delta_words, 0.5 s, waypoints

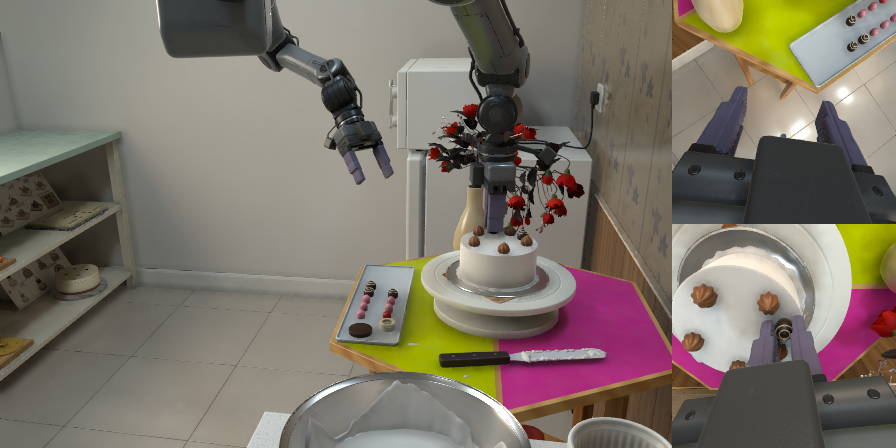R 283 396 1102, 0 100 0, 3 0 100, 17. L 74 370 1377, 35 78 -51, -82 0 -57, 70. Base. Camera 553, -1 33 94, 100 3 0

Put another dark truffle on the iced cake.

R right 0 open 12 L right 0 B500500500
